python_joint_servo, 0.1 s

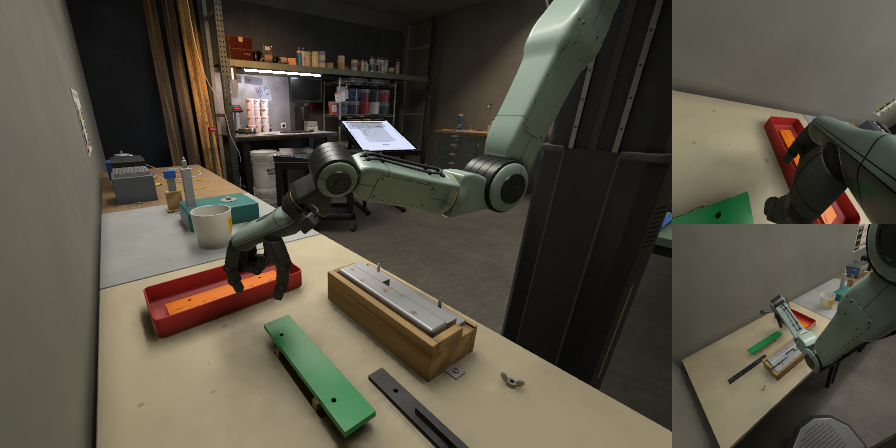R joints 4 16 89 -22 -69 32, 690 -96 86, 6 -5 -100, 82 -57 7, 37, tips 19 18 149, 19 95 150, 8 52 89, -13 48 80. Torso joints 744. Base. Camera 763 423 395, -38 -86 -34, -91 41 0
arm.servo_j([0.064, 0.275, 1.548, -0.378, -1.208, 0.567])
arm.gripper.move(0.037)
arm.move_thumb(0.019, 0.018, 0.149)
arm.move_index(0.019, 0.095, 0.150)
arm.move_middle(0.008, 0.052, 0.089)
arm.move_ring(-0.013, 0.048, 0.080)
torso.move(0.744)
base.move(0.000, 0.000, 0.000)

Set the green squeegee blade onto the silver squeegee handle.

arm.servo_j([0.051, 0.228, 1.611, -0.278, -1.178, 0.416])
arm.move_ring(-0.014, 0.049, 0.079)
